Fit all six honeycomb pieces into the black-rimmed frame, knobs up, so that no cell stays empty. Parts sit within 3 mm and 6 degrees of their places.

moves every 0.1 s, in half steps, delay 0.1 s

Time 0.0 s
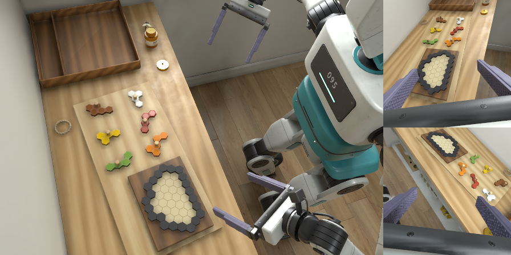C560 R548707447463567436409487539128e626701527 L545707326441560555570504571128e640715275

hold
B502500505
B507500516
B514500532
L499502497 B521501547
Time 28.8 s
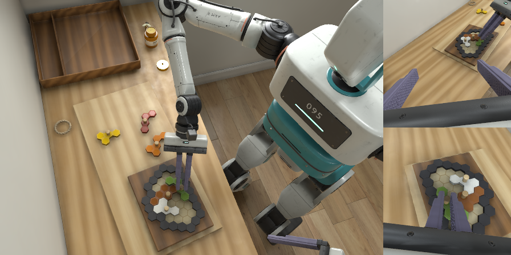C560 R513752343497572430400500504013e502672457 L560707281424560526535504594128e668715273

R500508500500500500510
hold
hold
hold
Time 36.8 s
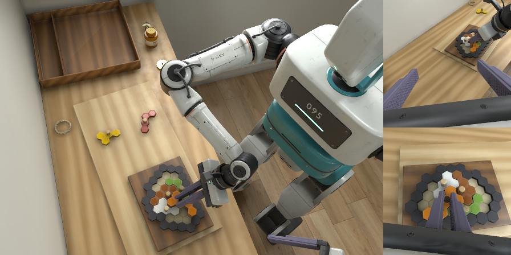C560 R511752333440579488481501598013e505681397 L560707281424560526535504594128e668715273

R500512500
R500508500500500500510
hold
hold
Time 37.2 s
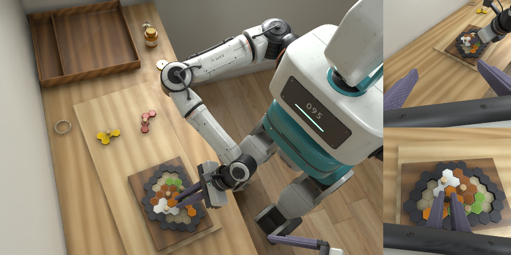C560 R511754333440579488481501598013e505682397 L560707281424560526535504594128e668715273

hold
hold
hold
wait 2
R500476500
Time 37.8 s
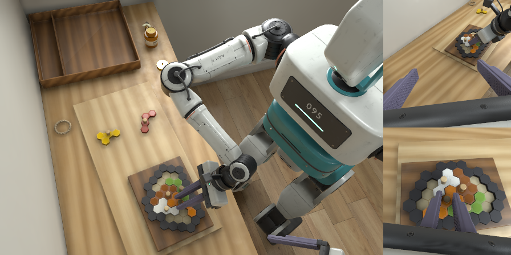C560 R511754333440579488481501598023e505682397 L560707281424560526535504594128e668715273

R499454502500500500523e493468505
R494452515500498500500
R486460533500494500500
R475476555501488503500
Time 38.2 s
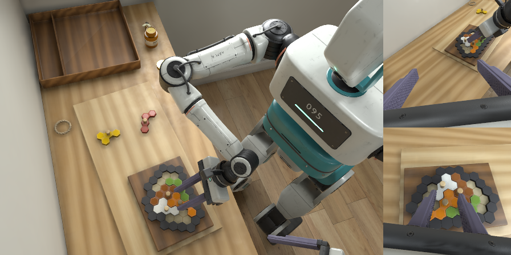C560 R510747334440579487480501598046e504677399 L560708281424560526535504594128e668715273

R469490574501484503500
R464496583501482503500
R462498587499482502500e486480626
R461500588499482502500
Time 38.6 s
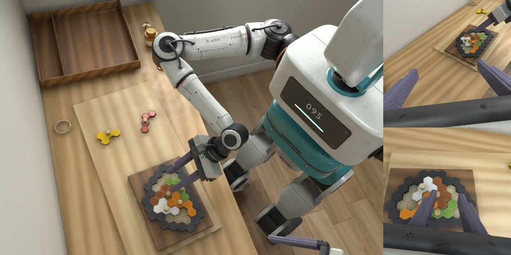C560 R504743349440578480469500595046e498674419 L560707281424560526535504594128e668715273

R461502588501482503500
R458506589501482503500
R455510587498480503500
R453512586498482503500
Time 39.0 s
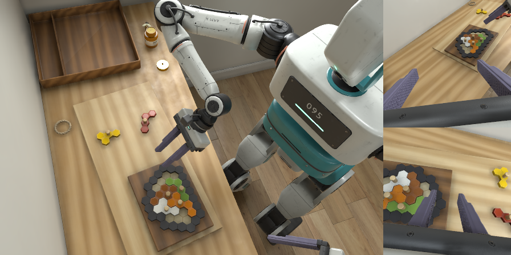C560 R495744368443577471456500590046e500671452 L560708281424560526535504594128e668715273

R455514587501482503500
R463512589501482503500
R470510593499482502500
R473508591499482502500
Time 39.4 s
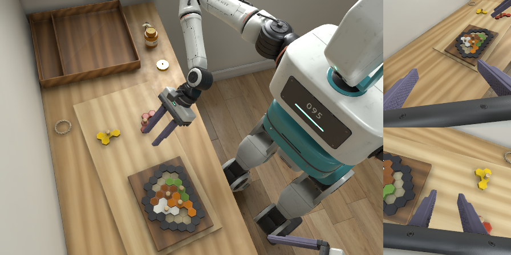C560 R486746387446575462443500582046e519673484 L560707281424560526535504594128e668715273

R476510583499484502500e608504569
R480512562499488502500e577506542
R483512541499490502500e546500524
R490508522e517496507
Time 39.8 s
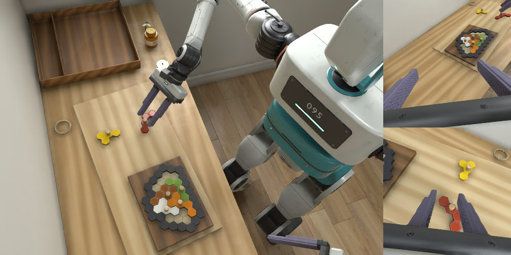C560 R480749404450574455434501575046e542674500 L560707281424560526535504594128e668715273

hold
R500500500
hold
hold
hold
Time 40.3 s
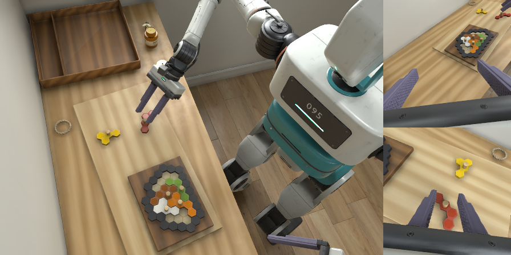C560 R479750407451574454432500573046e544673501 L560707281424560526535504594128e668715273

R500512500499500502484
R503526499
R500530500
R498526499
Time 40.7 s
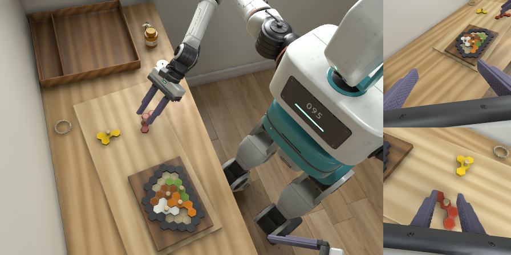C560 R479753407450573454432500573032e543674501 L560707281424560526535504594128e668715273

R500520500
R500512500
hold
hold
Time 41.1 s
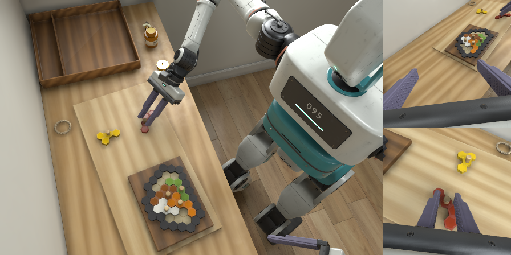C560 R479757407450573454432500573030e541674500 L560707281424560526535504594128e668715273

R500500500500500500470
hold
hold
hold
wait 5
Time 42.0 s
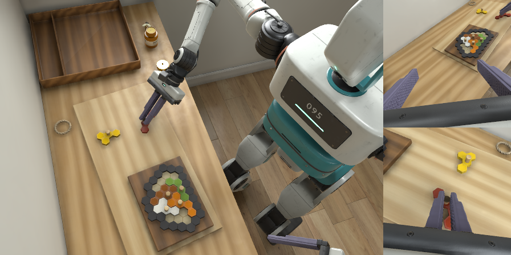C560 R479757407450573454432500573013e541674500 L560707281424560526535504594128e668715273

hold
R502478501
R501456498
R498442483500504500500
R494440462500510500500
